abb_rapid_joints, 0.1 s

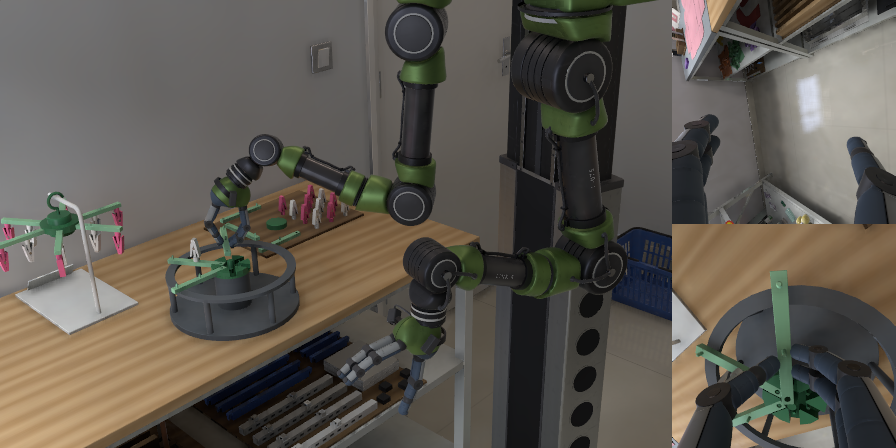R joints 38 -3 117 22 -67 154, 463 -459 140, 20 -5 -98, -96 21 -20, 10, tips 0 -13 145, 12 15 147, -12 14 147. L joints 0 -20 130 0 -105 0, 431 221 124, 71 0 -71, -71 0 -71, 126, tips 0 75 145, 12 -74 147, -12 -74 147. Torso joints 695. Base. Camera 966 1251 955, -38 -83 -41, -90 44 -5
T_ROB_R: MoveAbsJ [38.2,-3.3,117.3,21.7,-66.8,154.3], vmax, fine, tool0;
T_ROB_R: g_MoveTo 9.8;
T_ROB_R: Set_thumb [0.0,-12.5,145.1];
T_ROB_R: Set_index [11.5,14.7,146.7];
T_ROB_R: Set_middle [-11.5,14.1,146.5];
T_ROB_L: MoveAbsJ [-0.2,-20.0,129.8,-0.2,-104.7,0.4], vmax, fine, tool0;
T_ROB_L: g_MoveTo 126.1;
T_ROB_L: Set_thumb [0.0,75.2,145.4];
T_ROB_L: Set_index [11.5,-74.1,146.5];
T_ROB_L: Set_middle [-11.5,-74.1,146.5];
Set_torso [694.9];
Set_base [0.0,0.0,0.0];

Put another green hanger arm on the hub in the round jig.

T_ROB_R: MoveAbsJ [38.2,-3.4,117.0,21.9,-66.3,154.2], vmax, fine, tool0;
T_ROB_R: g_MoveTo 0.0;
T_ROB_R: Set_thumb [0.0,-7.2,143.3];
T_ROB_R: Set_index [11.5,9.6,145.1];
T_ROB_R: Set_middle [-11.5,9.7,145.2];
Set_base [0.0,0.1,0.0];
